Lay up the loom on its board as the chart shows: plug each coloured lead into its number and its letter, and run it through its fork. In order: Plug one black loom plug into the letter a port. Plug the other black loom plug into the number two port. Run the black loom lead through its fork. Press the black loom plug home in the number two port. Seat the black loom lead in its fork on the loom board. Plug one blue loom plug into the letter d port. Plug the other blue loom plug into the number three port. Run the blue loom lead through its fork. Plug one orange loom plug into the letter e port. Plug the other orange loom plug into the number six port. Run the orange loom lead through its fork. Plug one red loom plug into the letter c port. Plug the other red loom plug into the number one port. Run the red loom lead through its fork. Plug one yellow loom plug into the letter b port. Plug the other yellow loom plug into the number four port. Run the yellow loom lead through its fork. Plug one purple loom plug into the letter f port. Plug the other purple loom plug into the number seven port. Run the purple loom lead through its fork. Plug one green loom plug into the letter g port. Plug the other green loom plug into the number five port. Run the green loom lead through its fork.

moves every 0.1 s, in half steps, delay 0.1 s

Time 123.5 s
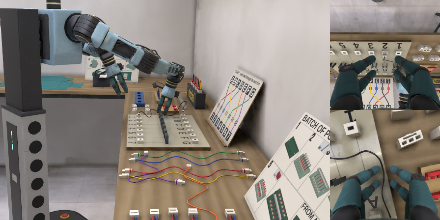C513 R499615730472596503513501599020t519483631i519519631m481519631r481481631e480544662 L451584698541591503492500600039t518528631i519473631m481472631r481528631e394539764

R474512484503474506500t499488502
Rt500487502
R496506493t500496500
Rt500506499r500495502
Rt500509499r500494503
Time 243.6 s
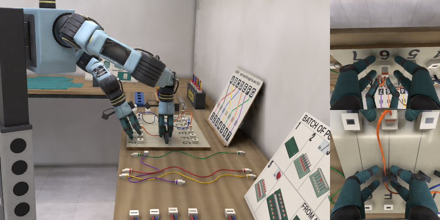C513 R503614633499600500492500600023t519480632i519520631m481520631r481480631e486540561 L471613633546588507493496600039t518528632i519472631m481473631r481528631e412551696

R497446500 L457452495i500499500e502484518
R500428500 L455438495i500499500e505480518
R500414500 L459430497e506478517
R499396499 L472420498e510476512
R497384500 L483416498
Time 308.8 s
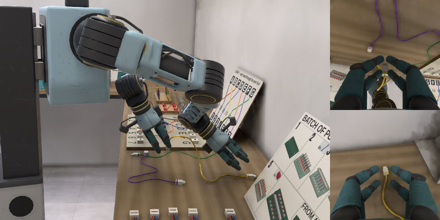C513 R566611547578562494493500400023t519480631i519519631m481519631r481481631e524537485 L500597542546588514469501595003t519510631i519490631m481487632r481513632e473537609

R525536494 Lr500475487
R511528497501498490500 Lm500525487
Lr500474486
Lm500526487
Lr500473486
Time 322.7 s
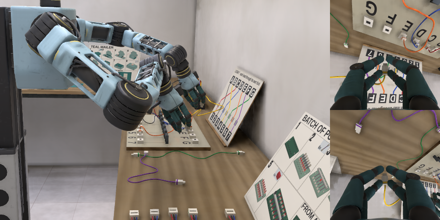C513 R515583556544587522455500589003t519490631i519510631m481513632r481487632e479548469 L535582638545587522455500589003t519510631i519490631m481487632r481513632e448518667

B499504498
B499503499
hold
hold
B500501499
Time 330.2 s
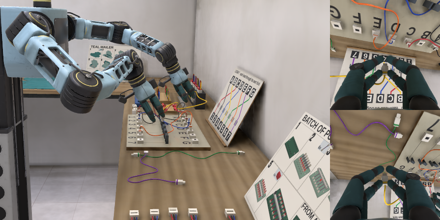C513 R494584585546587515470500595003t519490631i519510631m481513632r481487632e444548505 L527582663548587515470500595003t519510631i519490631m481487632r481513632e445518705

B497510495
B497509495
B498508496
B498508497
B498507497
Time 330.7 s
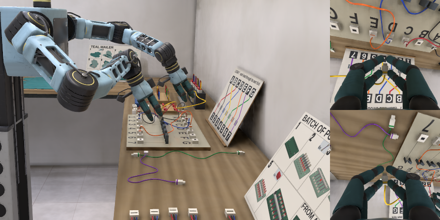C513 R492583588547587514472500596003t519490631i519510631m481513632r481487632e441548509 L526582666548587514472500596003t519510631i519490631m481487632r481513632e445518709

B498506497
B498504498
B499503499
hold
hold
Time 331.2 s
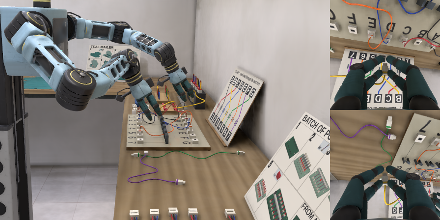C513 R491583589547587514472500596003t519490631i519510631m481513632r481487632e439548511 L526582667548587514472500596003t519510631i519490631m481487632r481513632e445518711

B500501499
B499502499
B499503499
B499503499
B499504498
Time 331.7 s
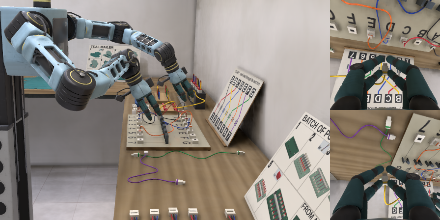C513 R491583590547587514473500596003t519490631i519510631m481513632r481487632e439548512 L526582668548587514473500596003t519510631i519490631m481487632r481513632e445518712

B498506497
B498507497
B498507497
B498507496
B497508496
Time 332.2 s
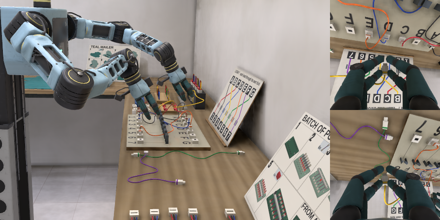C513 R490583592547587513474500596003t519490631i519510631m481513632r481487632e437548514 L525582669548587513474500597003t519510631i519490631m481487632r481513632e446518714

B497509496
B497510495
B497511495
B496512495
B496512494
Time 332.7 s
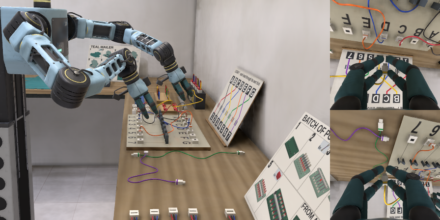C513 R488584595547587512475500597003t519490631i519510631m481513632r481487632e434548518 L525582672549587512475500597003t519510631i519490631m481487632r481513632e446518718

B496512494
B496513494
B496514494
B496515493
B496515493
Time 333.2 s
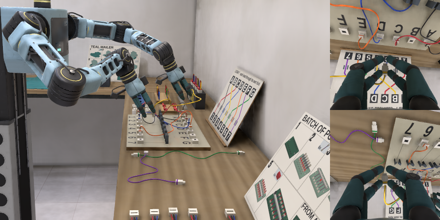C513 R485584600547587511478500597003t519490631i519510631m481513632r481487632e430548524 L524582676549587511478500597003t519510631i519490631m481487632r481513632e446518723

B495515493
B495515493
B495516493
B495516493
B495516492
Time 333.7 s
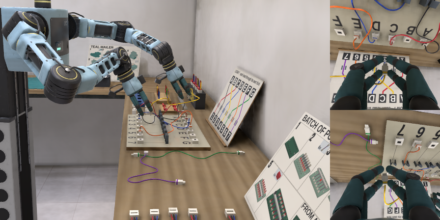C513 R482584606548587510480500598003t519490631i519510631m481513632r481487632e425548531 L524582680549587510480500598003t519510631i519490631m481487632r481513632e447518730

B495516492
B495517492
B495517493
B495517493
B495517492
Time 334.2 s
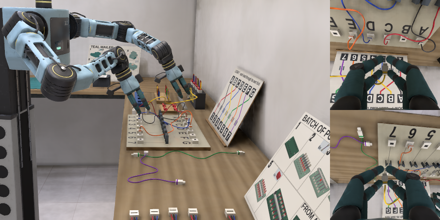C513 R480584612548587508483500599003t519490631i519510631m481513632r481487632e420548539 L523582685549587508483500599003t519510631i519490631m481487632r481513632e448518737

B495517492
B495516492
B495516492
B495516493
B495516493
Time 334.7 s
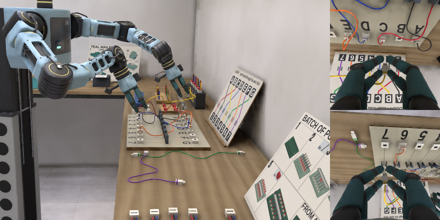C513 R477584618548587507486500599003t519490631i519510631m481513632r481487632e415548547 L523582690550587507486500599003t519510631i519490631m481487632r481513632e449518744

B495516493
B495516493
B496515493
B496515493
B496514493
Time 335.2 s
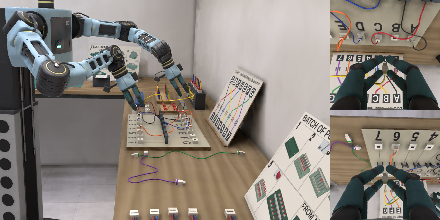C513 R475583624548587506489500599003t519490631i519510631m481513632r481487632e411548554 L522582694550587505489500599003t519510631i519490631m481487632r481513632e450518751

B495514493
B496513494
B496512494
B496512495
B496512495
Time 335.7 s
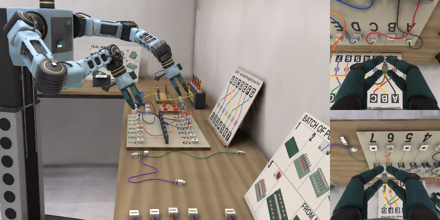C513 R473584628549587504491500600003t519490631i519510631m481513632r481487632e408548561 L522582698550587504491500600003t519510631i519490631m481487632r481513632e451518756

B497511495
B497510495
B497509496
B498508496
B498508496
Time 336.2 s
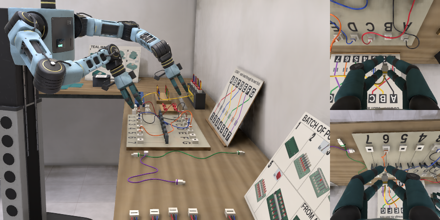C513 R472584632549587504493500600003t519490631i519510631m481513632r481487632e405548566 L522582701550587503493500600003t519510631i519490631m481487632r481513632e452518761

B498507497
B498506497
B498505497
B498505498
B499504499
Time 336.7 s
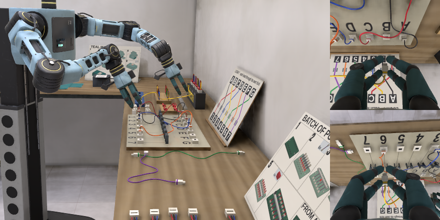C513 R471584635549587503494500600003t519490631i519510631m481513632r481487632e403548570 L522582703550587503494500600003t519510631i519490631m481487632r481513632e453518763

hold
B500501499
hold
hold
hold
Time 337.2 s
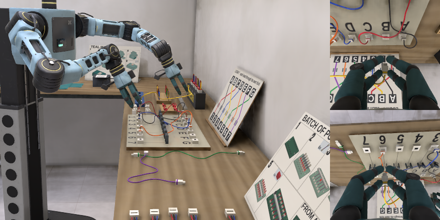C513 R471584635549587503495500600003t519490631i519510631m481513632r481487632e403548571 L522582703550587503495500600003t519510631i519490631m481487632r481513632e454518764

hold
L497504500
R496508499 L497520500
R493516499500498500500 L494540500499498499500
R490528496 L494570500499496499500
R489534495500496500500 L492592500499494499500
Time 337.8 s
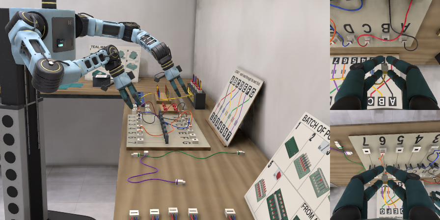C513 R470585635549587503494500600003t519490631i519510631m481513632r481487632e403549570 L522586703550586503494501600003t519510631i519490631m481487632r481513632e454519764

R489534495 L493590502499494499500
R490528496500496500500 L493572502
R493516499 L493542502
hold
hold
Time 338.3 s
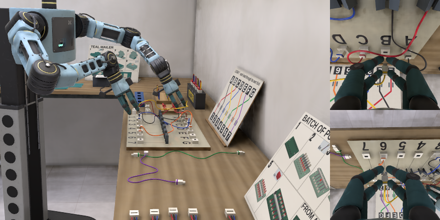C513 R469591634548587504492500600003t519490631i519510631m481513632r481487632e399550569 L521602703551586504491501600003t519510631i519490631m481487632r481513632e454526761

hold
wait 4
L500514500
L500526500
L500536500
L500536500
